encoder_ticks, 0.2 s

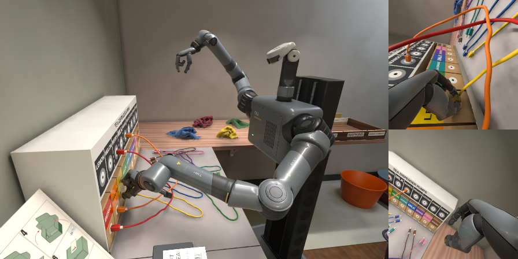R joints 99 127 -53 114 112 -85 28, 399 -414 504, 16 5 -99, 98 -13 15, 12, tips 17 26 124, 25 66 125, 6 44 75, -13 40 67. L joints 51 38 -45 82 80 -39 -69, 727 56 74, 65 -18 -74, 5 98 -19, 2, tips 19 -34 123, 25 -59 124, 6 -45 64, -14 -43 56. Torso joints 554. Base. Camera 656 764 567, -26 -91 -33, -96 27 1
3171,3496,1450,3343,3322,1079,2361,12,17,26,124,25,66,125,6,44,75,-13,40,67,2634,2480,1534,2986,2960,1609,1266,2,19,-34,123,25,-59,124,6,-45,64,-14,-43,56,554,0,0,2048

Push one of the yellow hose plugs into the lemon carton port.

3167,3487,1448,3337,3317,1080,2362,12,17,26,124,26,67,125,6,43,75,-13,40,67,2635,2480,1509,2994,2874,1649,1358,0,19,-57,114,22,-36,114,6,-45,64,-13,-43,56,553,0,0,2048
